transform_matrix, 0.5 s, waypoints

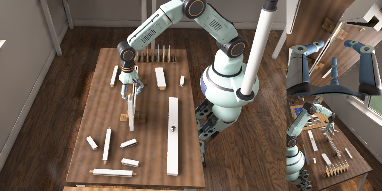R 513 216 186, -4 7 -100, 100 3 -4, 60, tips 0 -39 147, 33 19 146, -33 19 146. Base. Camera 421 1102 1097, 2 -69 -72, -100 -3 0
matrix: -0.032 0.999 -0.039 0.513 0.997 0.034 0.070 0.216 0.071 -0.037 -0.997 0.186; gripper: 0.060; thumb: 0.000 -0.039 0.147; index: 0.033 0.019 0.146; middle: -0.033 0.019 0.146
base: 0.000 0.000 0.000

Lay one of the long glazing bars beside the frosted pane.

matrix: 0.006 0.997 -0.081 0.587 1.000 -0.004 0.021 0.054 0.021 -0.081 -0.996 0.146; thumb: 0.000 -0.039 0.146; index: 0.034 0.020 0.146; middle: -0.032 0.019 0.146
